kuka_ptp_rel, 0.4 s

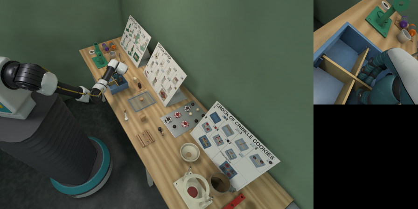R joints 21 25 73 56 -71 -56, 516 -337 44, 4 3 -100, 71 70 5, 13, tips 15 33 124, 24 61 125, 6 61 126, -10 41 62, -21 40 56. Torso joints 439. Base. Camera -461 -803 1072, 60 8 -80, 14 -99 0

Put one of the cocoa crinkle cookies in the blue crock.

PTP_REL {A1 -0.38, A2 1.26, A3 4.55, A4 0.19, A5 -2.49, A6 3.55}
GRIP(13.5)
SET_ring({ring_x 0.1, ring_y -0.1, ring_z 2.7})
SET_little({little_x -0.1, little_y -1.1, little_z 1.6})
